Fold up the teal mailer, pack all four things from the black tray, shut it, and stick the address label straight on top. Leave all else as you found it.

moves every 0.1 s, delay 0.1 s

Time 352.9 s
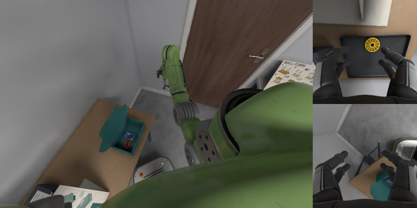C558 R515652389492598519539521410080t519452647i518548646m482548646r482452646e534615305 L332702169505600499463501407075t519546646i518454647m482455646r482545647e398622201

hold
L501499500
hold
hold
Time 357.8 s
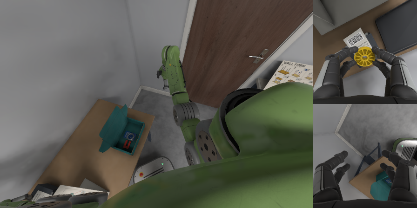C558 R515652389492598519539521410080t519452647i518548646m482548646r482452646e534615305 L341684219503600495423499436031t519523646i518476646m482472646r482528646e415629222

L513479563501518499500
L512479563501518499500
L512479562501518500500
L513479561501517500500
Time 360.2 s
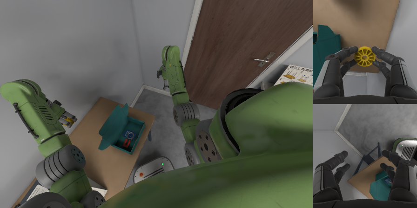C558 R516652388492598519539521410080t519452647i518548646m482548646r482452646e535615303 L380648311499600495404500528031t519523646i518476646m482472646r482528646e426608256

L505497498 B485459555
B483454562
B482449569
B481446573
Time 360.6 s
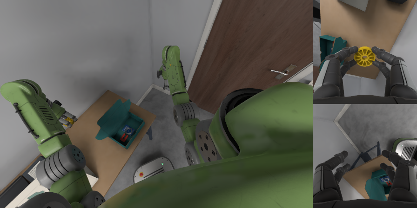C558 R515652389492598519539521410080t519452647i518548646m482548646r482452646e533615304 L379648311498600495404500528031t519523646i518476646m482472646r482528646e424608258

B480444577
B480443578
B480443578
B481444576
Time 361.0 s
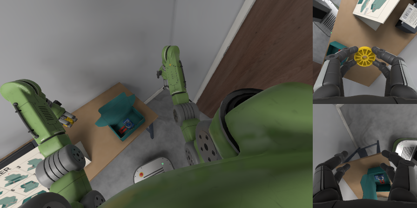C558 R515652389492598519539521410080t519452647i518548646m482548646r482452646e532615304 L379648311499600495404500528031t519523646i518476646m482472646r482528646e423608259

B481446573
B482449569
B484455562
B486460555
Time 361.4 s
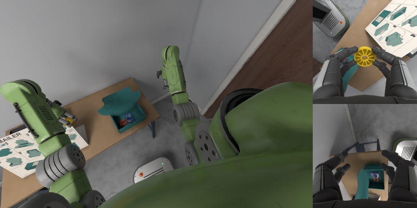C558 R514652389491598519539521410080t519452647i518548646m482548646r482452646e532615304 L378648312498600495404500528031t519523646i518476646m482472646r482528646e422608258

B487467546
B489473537
B492481526
B496489516
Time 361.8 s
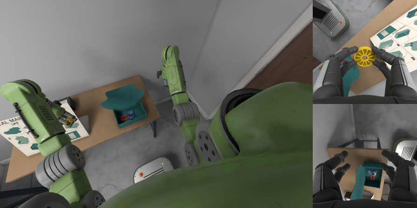C558 R514653389491598519539521410080t519452647i518548646m482548646r482452646e532615304 L378648311498600495404500528031t519523646i518476646m482472646r482528646e423608257

hold
hold
hold
hold
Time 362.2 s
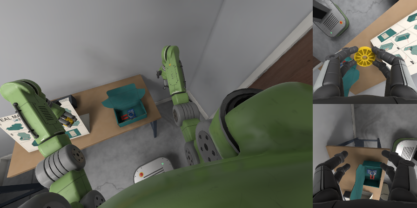C558 R514653389492598519539521410080t519452647i518548646m482548646r482452646e533615304 L378648311498600495404500528031t519523646i518476646m482472646r482528646e425608256

hold
hold
hold
hold
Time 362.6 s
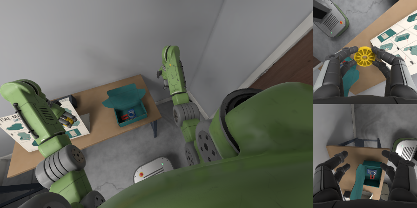C558 R515652388492598519539521410080t519452647i518548646m482548646r482452646e533615304 L379648311498600495404500528031t519523646i518476646m482472646r482528646e425608256

Li501515495m501515496r501484495
Li501515495m501515496r501484495
R500500499 L500500499i501515495m501515496r501484495
R501504498e500505501 L501504498i501515495m501515496r501484495e499506501
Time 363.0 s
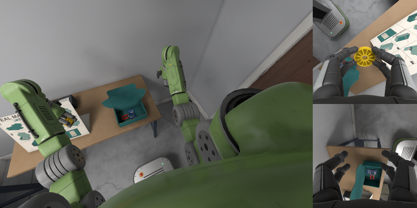C558 R514652389492598519539521410080t519452647i518548646m482548646r482452646e533615304 L379648311498600495404500528031t519523646i518476646m482472646r482528646e425608256

R501512498e500513501 L501512498i501515495m501515496r501484495e499513501
R501520499e500519501 L501520499t499490497i501515496m501515496r501484496e499520501
R500525500e500523501 L501525500i501515496m501515496r501484496e499524501
R500525499e500524501 L500525499i501515496m501515496r501484496e500525501
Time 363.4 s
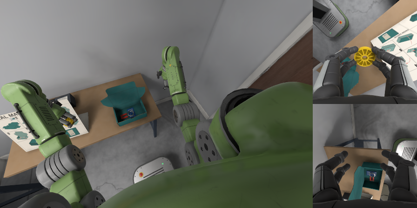C558 R515653389492598519539521410080t519452647i518548646m482548646r482452646e533614304 L379649311498600495404500528031t519523646i518476646m482472646r482528646e425607256

R500522499e500523501 L500523499i501515495m501515496r501484495e499523501
R500521499e500522501 L500522499i501515495m501515496r501484495e499523501
R501522498e500522501 L501521498i501515495m501515496r501484495e499523501
R501521498e500522501 L501520498i501515495m501515496r501484495e499522501
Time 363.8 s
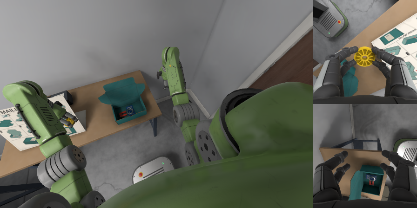C558 R515654389492598519539521410080t519452647i518548646m482548646r482452646e533615304 L379650311498600495404500528031t519523646i518476646m482472646r482528646e425608256

R501518499e499520502 L500518499i501515495m501515496r501484496e499519501
R500513499e499517503 L500513499i501515495m501515496r501484496e499515502
R500506499e499509502 L500506499e499508502
hold
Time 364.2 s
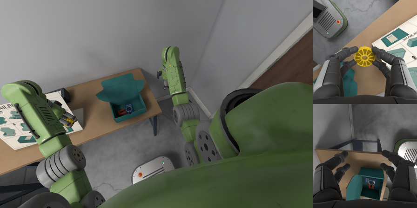C558 R515653388491598519539521410080t519452647i518548646m482548646r482452646e533616304 L379649311498600495404500528031t519523646i518476646m482472646r482528646e425609256

L501499499
hold
hold
Re500501501 L523505511500506500500e510501502
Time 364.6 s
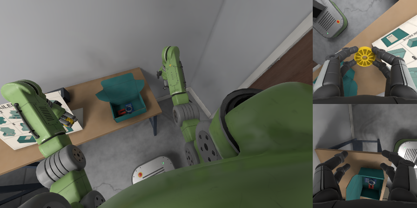C558 R515653388492598519539521410080t519452647i518548646m482548646r482452646e533616304 L379648311498600495404500528031t519523646i518476646m482472646r482528646e425609256

L545511523500513500500e519505505
L553513527500515500500e521508506
L553513528500515500500
L553513528500515500500
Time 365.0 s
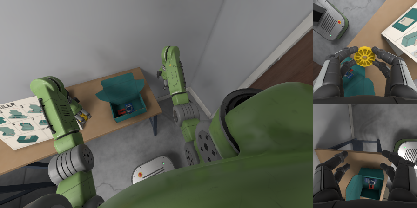C558 R515653388492598519539521410080t519452647i518548646m482548646r482452646e533616304 L397653321497600495411500545031t519523646i518476646m482472646r482528646e432610257

L552513527501514500500
L551513527501514499500
L551513528501515499500
L550514528500515499500
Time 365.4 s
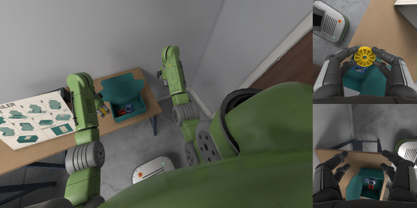C558 R514653388492598519539521410080t519452647i518548646m482548646r482452646e533616304 L420659333496600496423500564031t519523646i518476646m482472646r482528646e440614262

L550514528501515499500
L549513529501514500500
L547512529501514500500
L542511529501513499500
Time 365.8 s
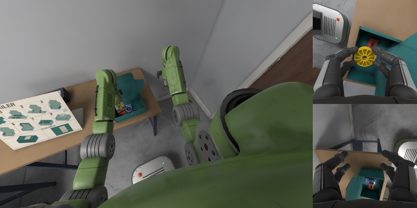C558 R514653388492598519539521410080t519452647i518548646m482548646r482452646e533616304 L442665346495600496439500579031t519523646i518476646m482472646r482528646e447616271

L536511529501512499500
L532510529501511499500
L530510528501511499500
L524513523501509499500
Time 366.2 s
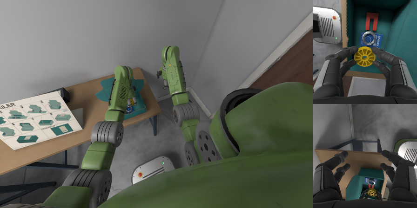C558 R514653388492598519539521410080t519452647i518548646m482548646r482452646e533616304 L458670359495600496454501589031t519523646i518476646m482472646r482528646e454613282

L516517516502506500500
L507522508502503500500
L501526502
L498529499
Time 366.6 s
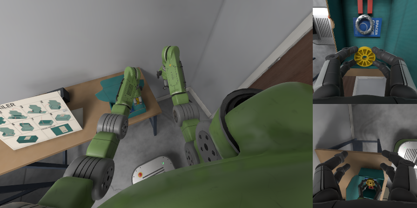C558 R514653388491598519539521410080t519452647i518548646m482548646r482452646e533616304 L465679365495600497462501592031t519523646i518476646m482472646r482528646e458611289

L497529498
L498525499
L499519499
R500499499 L500513499
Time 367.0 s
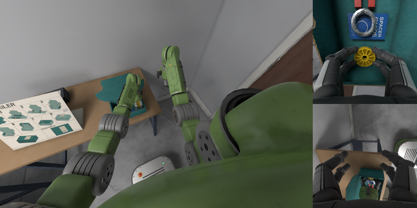C558 R514653388491598519539521410080t519452647i518548646m482548646r482452646e533616304 L464691365495600498462500592031t519523646i518476646m482472646r482528646e458614291

L499509498
L499504498
hold
hold
